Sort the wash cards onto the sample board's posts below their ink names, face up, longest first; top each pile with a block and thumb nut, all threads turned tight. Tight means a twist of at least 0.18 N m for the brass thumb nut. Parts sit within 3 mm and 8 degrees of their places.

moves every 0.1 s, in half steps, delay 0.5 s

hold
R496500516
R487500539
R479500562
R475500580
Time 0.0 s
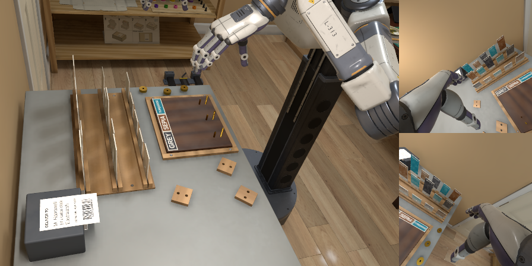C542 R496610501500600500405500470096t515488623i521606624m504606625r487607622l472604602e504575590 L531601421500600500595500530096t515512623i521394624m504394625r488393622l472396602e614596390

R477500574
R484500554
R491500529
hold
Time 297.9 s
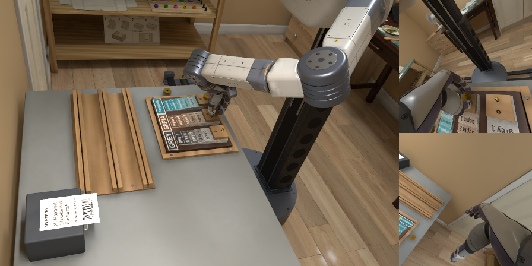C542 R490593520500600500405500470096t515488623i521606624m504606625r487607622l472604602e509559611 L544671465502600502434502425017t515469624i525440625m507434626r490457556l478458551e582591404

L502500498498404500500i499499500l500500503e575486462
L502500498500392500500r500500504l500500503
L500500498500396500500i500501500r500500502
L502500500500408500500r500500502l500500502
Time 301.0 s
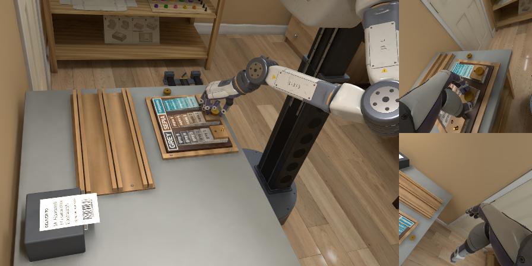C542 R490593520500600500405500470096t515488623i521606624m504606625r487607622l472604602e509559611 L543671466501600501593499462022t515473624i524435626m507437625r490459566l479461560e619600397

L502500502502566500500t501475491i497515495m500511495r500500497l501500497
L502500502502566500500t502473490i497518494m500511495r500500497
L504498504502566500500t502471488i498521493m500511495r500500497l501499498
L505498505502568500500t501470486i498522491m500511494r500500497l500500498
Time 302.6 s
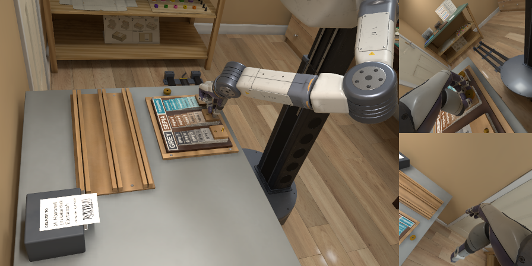C542 R490593520500600500405500470096t515488623i521606624m504606625r487607622l472604602e509559610 L542671465500600502523502403007t515466623i526434626m505455619r490459556l478459551e604591395

L500494502500498500500t500511500i499491499m500479504r500500502l500500501
L500484504500496500500t500520501i499484499m500469506r500501502l500500502
L498474504500492500500t500516501i499489499m501469504r500501506l501502505
L491468507500486500500i499496499m501484502r500501504l501501503
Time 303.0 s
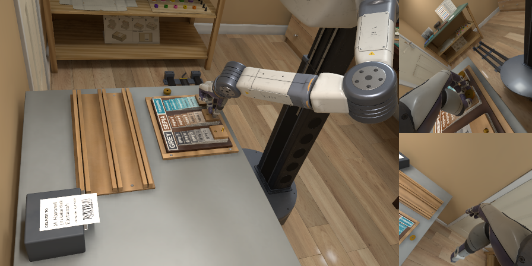C542 R490593520500600500405500470096t515488623i521606624m504606625r487607622l472604602e509559611 L542671465500600502523502403009t516468624i526432627m505455618r490458557l478458551e604591395

L467466526498468500500m501495501
L442466550498448500500r500500502l500500502e470516513
L428478564498434500500r500500502e466556530
L426496566498428500500r500500502e470590549
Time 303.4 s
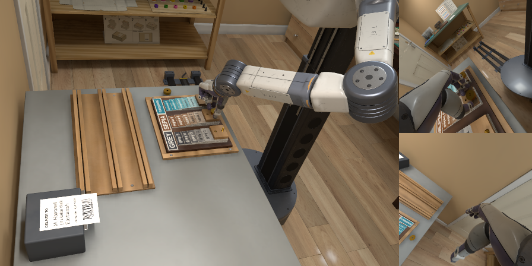C542 R490593520500600500405500470096t515488623i521606624m504606625r487607622l472604602e509559611 L542669466500600502524502403036t516479624i525422626m505434623r490459558l478459553e604590395

L424508568498424500500r500500502l500500502e462604568
L415516573500416502500r500500502
L413524572500416502500l501500501
L422530567498424502500l501501501
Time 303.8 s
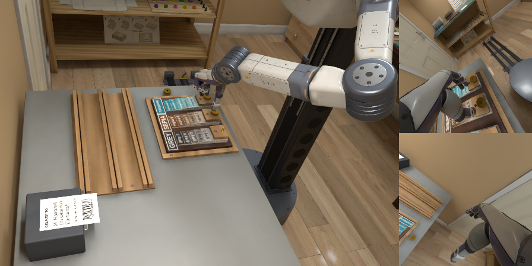C542 R490593520500600500405500470096t515488623i521606624m504606625r487607622l472604602e509559611 L534662473500600501550500413055t515488624i524418625m506418625r490460563l478460557e600593397

L437532555496442502500
L460532536498462502500
L480526518498478502500
L495514505
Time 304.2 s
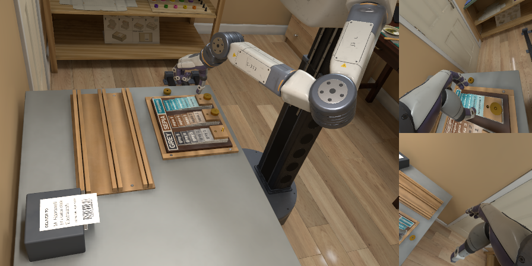C542 R490593520500600500405500470096t515488623i521606624m504606625r487607622l472604602e509559610 L517664487501600501588500453055t515488624i524418625m506418625r490460566l478460559e589614414

hold
L500502500500500500500
hold
L500506500t500495500i500505500m500505500
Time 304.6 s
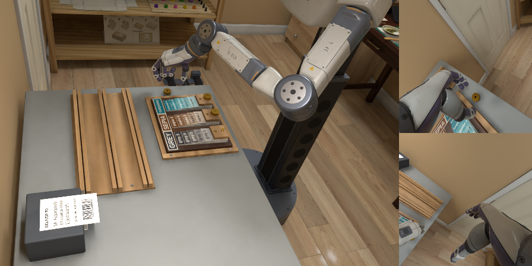C542 R490593521500600500405500470096t515488623i521606624m504606625r487607622l472604602e509559611 L506669497500600500599500486055t515488624i524418625m506418625r490460566l479461560e583623428

L500516498
L500526498t499495500i500505500m500505500
L500532498t499496500i500505500m500505500
L500532498502500500500t500496500m500505500
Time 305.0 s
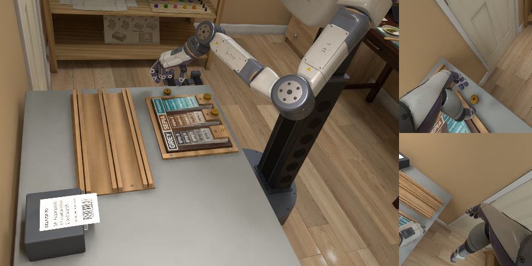C542 R490593520500600500405500470096t515488623i521606624m504606625r487607622l472604602e509559611 L505671498500600499600500491055t515488624i524418625m506418625r490460566l479461560e583625431

L500528498t500496500i500505500m500505500e502502500
L500520500t500496500i500504500m500505500
L498514500500500500500t500496500i500504500m500505500
L500510500t500495500i500504500m500505500
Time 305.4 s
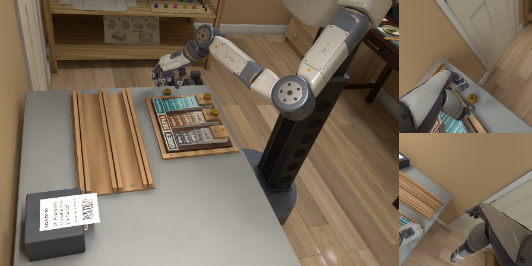C542 R490593520500600500405500470096t515488623i521606624m504606625r487607622l472604602e509559611 L505674497500600499600500490044t515483625i524423625m506424625r490460566l479461560e584625431

Lt500495500i500504500m500505500
L500502500t500495500i500504500m500505500
Lt500495500i500504500m500505500
Lt500494500i500504500m500505500
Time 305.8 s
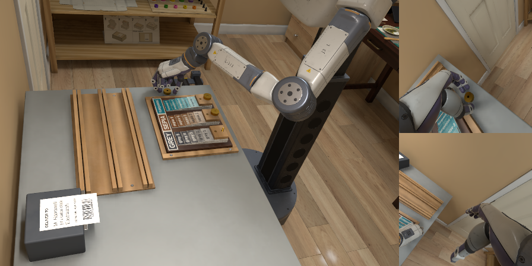C542 R490593520500600500405500470096t515488623i521606624m504606625r487607622l472604602e509559611 L505680497500600500600500491033t515478625i524429625m506431625r490460566l479461560e584626431

Lt500493500i500504501m500501500
Lt500498499i500504500
L500504500t500493498i500501499m500503499
Lt501488497i499503498m500506498r500499498l500499498
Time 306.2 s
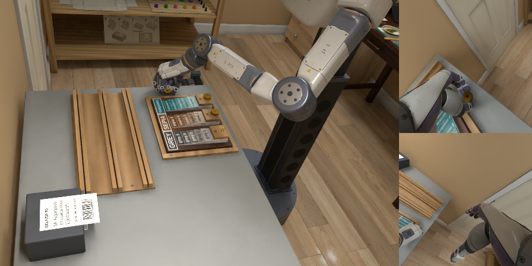C542 R490593520500600500405500470096t515488623i521606624m504606625r487607622l472604602e509559611 L505680497500600500600500490023t515474625i524435625m506437625r490460566l479461560e585626432

Lt501482495i499505498m500508497r500500497l501500497
Lt502482495i499506498m500508497r500500497l501500497
L500492498i499507498r500500497l501500497
L502472498500498500500r500500497
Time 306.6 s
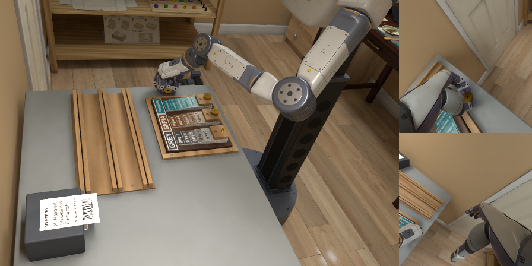C542 R490593520500600500405500470096t515488623i521606624m504606625r487607622l472604602e509559611 L505680497500600500600500490021t515474625i524437626m506438626r490460566l479461560e585626432

L512450485500490500500r500500497l500500498
L535438460500480500500r500500497l500500498
L560440433500470500500
L579454413500464500500r500499498l500499498e567488441
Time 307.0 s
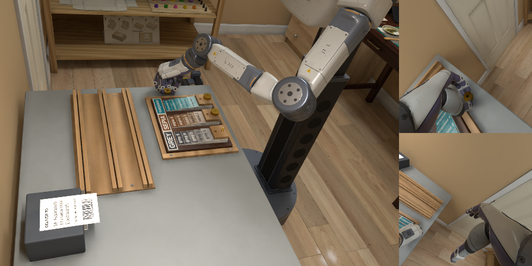C542 R490593520500600500405500470096t515488623i521606624m504606625r487607622l472604602e509559611 L505680497500600500600500490018t515471624i524437625m507439626r490460562l479461556e585626432

L588468403500458500500e580484439
L590476398500454498500e585480443
L590484398498454498500r499499499l500499499e591476448
L590492398498456498500e593466448
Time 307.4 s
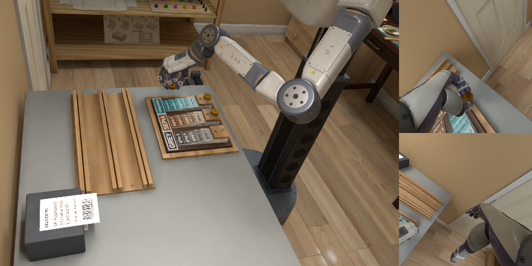C542 R490593521500600500405500470096t515488623i521606624m504606625r487607622l472604602e509559611 L512669489500600500600500504018t515471624i524437625m507439626r490460559l479461554e590625425

L586500403498460500500e590460452
L577506412498466500500m499509496r500499499l500499499e582454457
L560510434500474498500
L539514456500484498500
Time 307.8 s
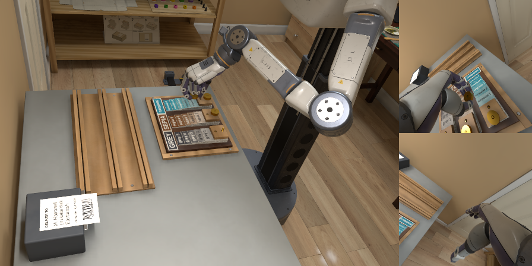C542 R490593520500600500405500470096t515488623i521606624m504606625r487607622l472604602e509559611 L530663468500600501594500535018t515471624i524437625m507439626r490459558l479459552e608621413

L521514476500492500500
L509510491498496500500
hold
L500500500
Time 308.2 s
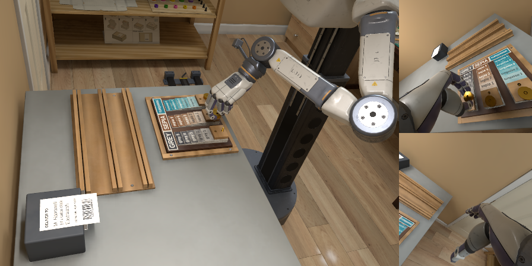C542 R490593520500600500405500470096t515488623i521606624m504606625r487607622l472604602e509559611 L546664451500600500583500556018t515471624i524437625m506439625r490458556l478458551e625612404

hold
L500502500
L500506498
L502510498
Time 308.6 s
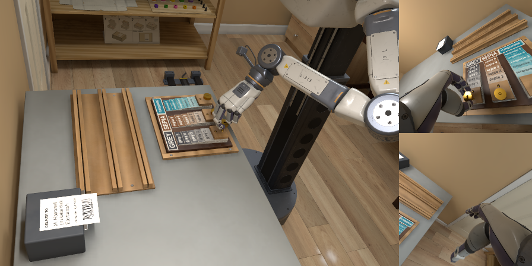C542 R490593521500600500405500470096t515488623i521606624m504606625r487607622l472604602e509559611 L549666448500600500580500560018t515471624i524437625m506439625r490458556l478458551e628610403

L502510498
L500510500
L500510500
L500512500
L500512500
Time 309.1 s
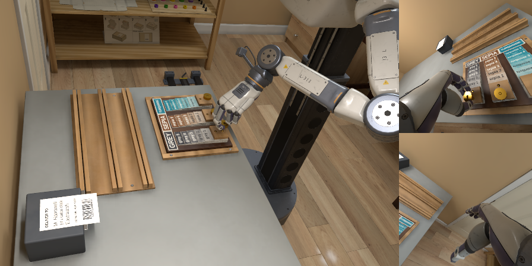C542 R490593520500600500405500470096t515488623i521606624m504606625r487607622l472604602e509559611 L549667447500600500580500560018t515471624i524437625m506439625r490458556l478458551e628610403

L500508498
L500504498
hold
Lt500484496i498508498m500507497r500499499
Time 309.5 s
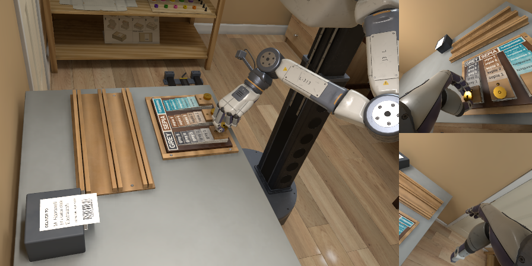C542 R490593521500600500405500470096t515488623i521606624m504606625r487607622l472604602e509559611 L549669447500600500580500560018t515471624i524437625m506439625r490458556l478458551e629611404

hold
L498500498500508500500t500482495i498509497m500508497
L498500500500526500500
L498500500500552500500t500481494
L498500500500582500500
L498500500502600500500
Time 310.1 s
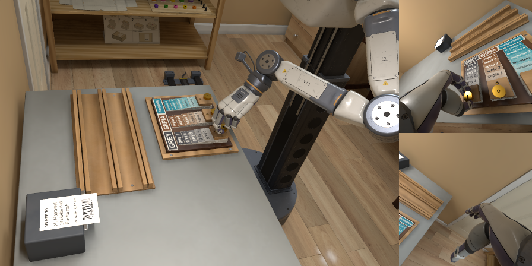C542 R490593521500600500405500470096t515488623i521606624m504606625r487607622l472604602e509559611 L549670447500600500580500560018t516471625i524437625m506440625r490458556l478458551e629611404

L500502500502600498500
L500502500502590500500
L500500500502578500500
L498500500502568500500e474458483
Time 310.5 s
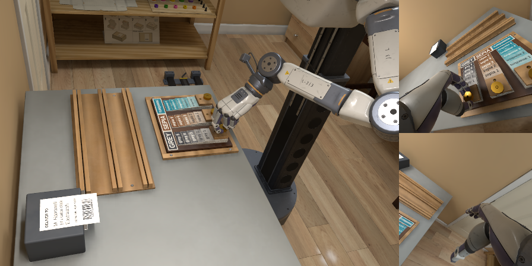C542 R490593521500600500405500470096t515488623i521606624m504606625r487607622l472604602e509559611 L549670447500600500590500544018t515472625i524438625m506440625r490457556l478458551e630606401

L498502500502562500500
L498500498502562500500
L498500500500562500500
L498502500500564500500
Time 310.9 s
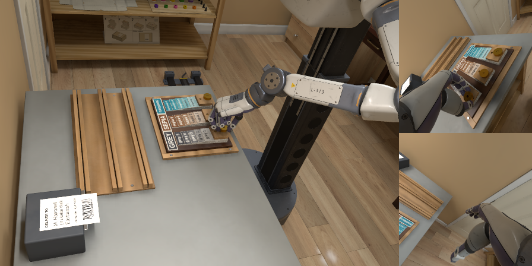C542 R490593521500600500405500470096t515488623i521606624m504606625r487607622l472604602e509559611 L549670447501600499596499471018t515471625i524437625m506440625r490457556l478458551e631589393

L500502502502564500500
L500500502502572500500
L500500502500590500500
L500502502500604498500
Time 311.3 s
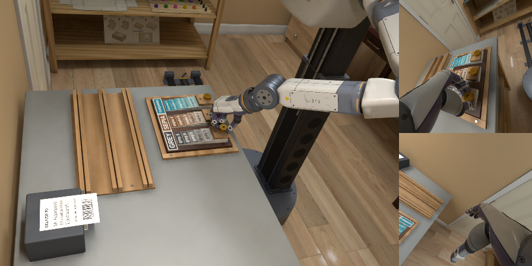C542 R490593521500600500405500470096t515488623i521606624m504606625r487607622l472604602e509559610 L549670447501600500577499436018t516471625i524437625m506440625r490457556l478458551e627584391

L500500502500610498500e411526520
L500500502502612498500
L500500502500614498500
L502500502500614498500e409514534
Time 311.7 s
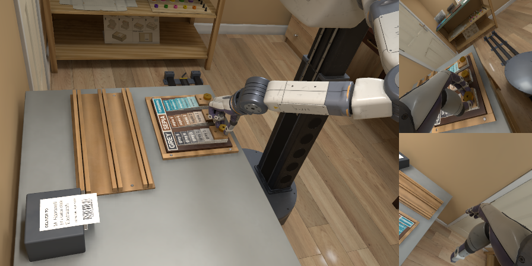C542 R490593520500600500405500470096t515488623i521606624m504606625r487607622l472604602e509559610 L549670448500600499532500405018t516471625i524437625m506440625r490457556l478458551e617587392

L502502502500614500500t499482494
L502502502498612500500e420494533
L502500502498612500500
L502500502498614498500e436490531
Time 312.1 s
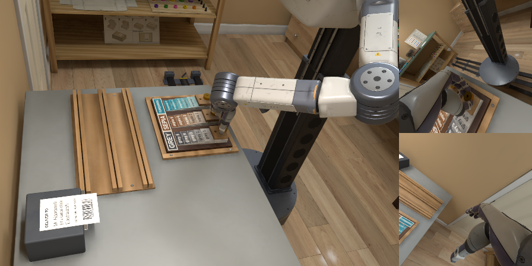C542 R490593520500600500405500470096t515488623i521606624m504606625r487607622l472604602e509559610 L549670448500600500465500406018t516471625i524437625m506440625r490457556l478458551e604591395

L502500500498614498500
L502500500498612500500e453480523
L502500500500614500500e447456520
L500500500500604500500e450446518
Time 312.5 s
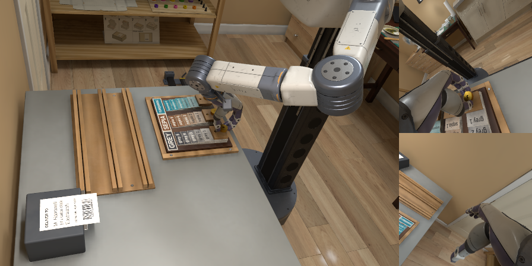C542 R490593520500600500405500470096t515488623i521606624m504606625r487607622l472604602e509559610 L549670448499600501408500461018t515471624i524437625m506440625r490457556l478458551e587592401

L500500500498584500500
L500500500498556500500e481476508
L502500500500526500500
L502500500500508500500
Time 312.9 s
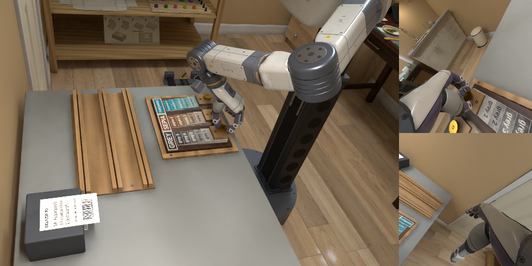C542 R490593520500600500405500470096t515488623i521606624m504606625r487607622l472604602e509559611 L549670448500600500412500548018t515471624i524437625m506440625r490457556l478458551e574587408

hold
hold
L498502502500498500500t499490498i499505499m500505498
L496502502500492500500t500499500i500501500m500501500
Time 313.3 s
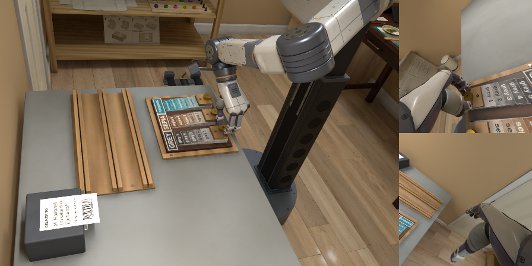C542 R490593520500600500405500470096t515488623i521606624m504606625r487607622l472604602e509559611 L549670447500600500449500586018t515471624i524437625m506440625r490457556l478458551e569581409

L496502502500478500500t500502500i500498500m500498500
L498502500500458500500t500504500i500496500m500497500
L498502500500428500500t500506500i500494500m500491500r500501502l500501501
L498502500500402500500t500504500m500491499r500501504l500502504
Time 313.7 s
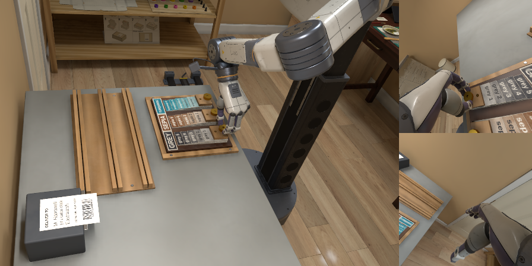C542 R490593520500600500405500470096t515488623i521606624m504606625r487607622l472604602e509559611 L549670447500600500450500586018t515471624i524437625m506440625r490457556l478458551e569581410

L500500500500386500500t500501500i500498500m500495499r500502507l501503504
L502500498500384500500l501501505e541512475
L500500498500386502500m500501500r500500502
L498500498500388502500r500500502l500500503
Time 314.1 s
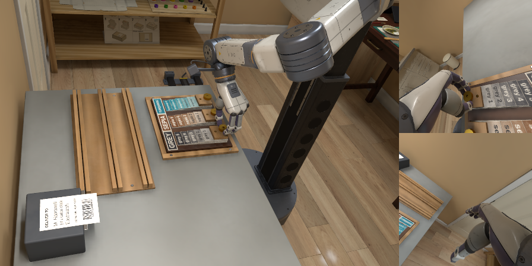C542 R490593520500600500405500470096t515488623i521606624m504606625r487607622l472604602e509559611 L549670448500600500432501573025t515474625i524433625m506436626r490457556l478458551e570583409

L500500500502386500500r500500502e567502463
L502500500502386500500l500500502
L500500498500388502500r500500502
L502500498500386502500e595488463
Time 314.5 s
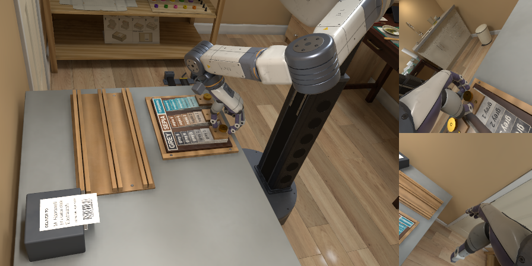C542 R490593521500600500405500470096t515488623i521606624m504606625r487607622l472604602e509559611 L549671448501600499401501512032t514477625i524430625m506429625r490460562l479461556e576586406

L502500500500386502500
L502500500500388502500
L500500500500394502500e583476479
L500500500500400502500
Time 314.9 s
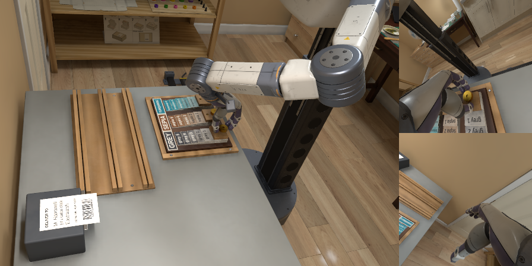C542 R490593520500600500405500470096t515488623i521606624m504606625r487607622l472604602e509559611 L549671448501600500431500428032t515477625i524430625m506430625r490459565l478461559e593587397

L500498500500414502500
L502498502500432502500
L502500504500440504500
L502500504502442502500e538506500
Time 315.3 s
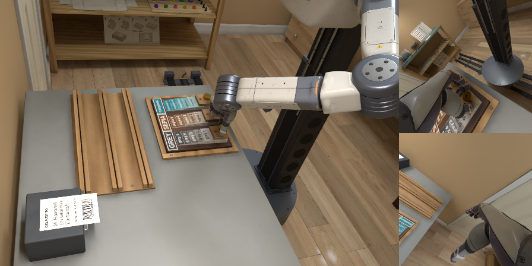C542 R490593520500600500405500470096t515488623i521606624m504606625r487607622l472604602e509559611 L549671447501600499495499400032t515477625i524430625m506430625r490460566l478460559e607584392

L502500502502444500500
L502500500500442500500e541530509
L500498502500440502500e543540513
L500500500498438500500
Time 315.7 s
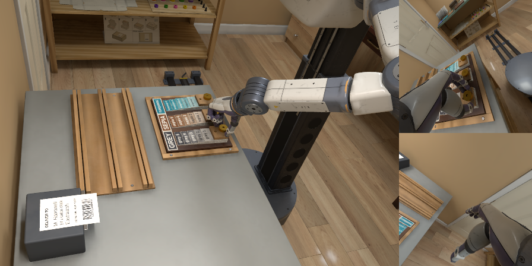C542 R490593520500600500405500470096t515488623i521606624m504606625r487607622l472604602e509559611 L549671447501600499559499419032t515477625i524430625m506430625r490460566l478460559e620580390

L498500500498428500500
L496500500498414502500
L498500500500402502500
L498500500500394502500
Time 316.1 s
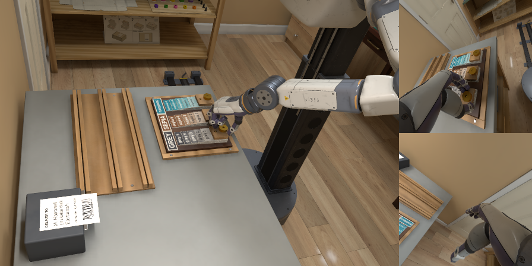C542 R490593520500600500405500470096t515488623i521606624m504606625r487607622l472604602e509559611 L549671448501600500583499445032t515477625i524430625m506430625r490460566l478460559e626583391

L500500500498396500500
L500500502498416500500
L500500502498444498500
L502502502498474498500
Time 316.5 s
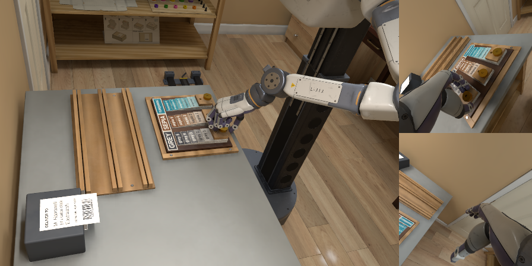C542 R490593520500600500405500470096t515488623i521606624m504606625r487607622l472604602e509559611 L549671448501600500600499494031t515477625i524430625m506430625r490460566l478460559e631592394

hold
hold
hold
L498500500
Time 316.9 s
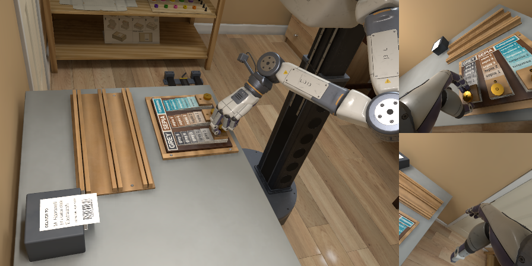C542 R490593521500600500405500470096t515488623i521606624m504606625r487607622l472604602e509559611 L549670447499600501577500563031t515477625i524430625m506430625r490460566l478460559e627613404

hold
L498500500
hold
hold
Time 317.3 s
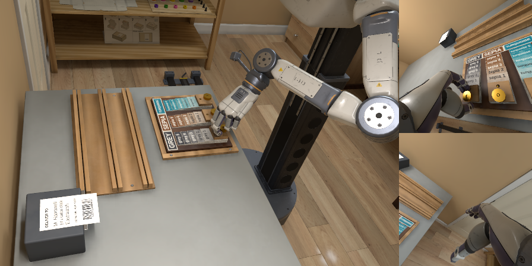C542 R490593520500600500405500470096t515488623i521606624m504606625r487607622l472604602e509559611 L549671448500600500573500568031t515477625i524430625m506430625r490460566l478460559e626614405

Lt500494500i500505500m500504500
L500500502500504500500
L500500502500506500500t500494500i500505500m500504500
L500500500500506500500t501500500i500505500m500504500
L498500498500504500500i500505500m500504500
L498500500500508500500i500501500m500505500
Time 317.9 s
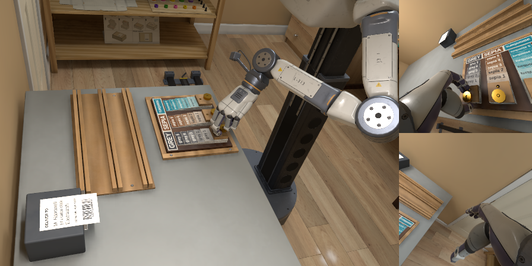C542 R490593520500600500405500470096t515488623i521606624m504606625r487607622l472604602e509559611 L549671448500600500573500568031t515476625i524430625m506430625r490460566l478460559e626614405

L500500500500522500500t500493498i499502499m500501499
L502500500500542500500t501485496i499504498m500502498r500500498l501500498
L502500500500572500500t501484496i499506498m500503498r500500497
L500500500502596500500t500485496i499507498m500505498r500500497l501500497
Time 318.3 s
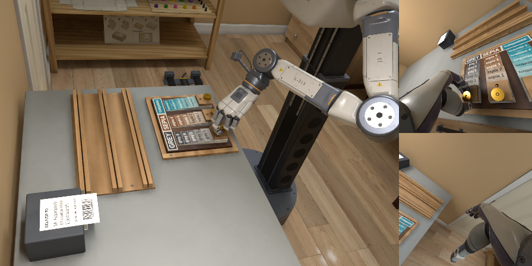C542 R490593521500600500405500470096t515488623i521606624m504606625r487607622l472604602e509559611 L549670448500600500575500566022t514472625i524436626m506435625r490460566l478460559e626613405

L498500500502604500500t500484496i499508498m500506498r500500497
L500500500502600500500t500483495i499509498m500507498r500500497l500500498
L500500500502588500500m500506498r500500497l500500498
L498500500502570500500r500500497l500500498
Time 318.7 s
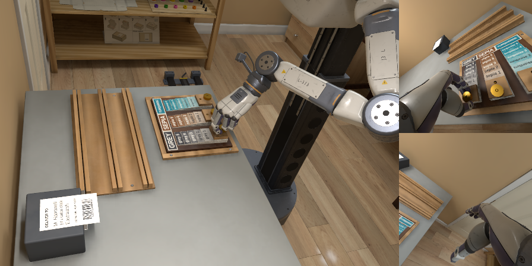C542 R490593520500600500405500470096t515488623i521606624m504606625r487607622l472604602e509559611 L549671448501600500585500553020t515472624i524437625m506437625r490460565l479460559e628609402

L498500500502562500500t501483495l500499498e474462485
L498500500502558500500r500499497l500499498
L498500498502558500500
L498500500500558500500l500499498
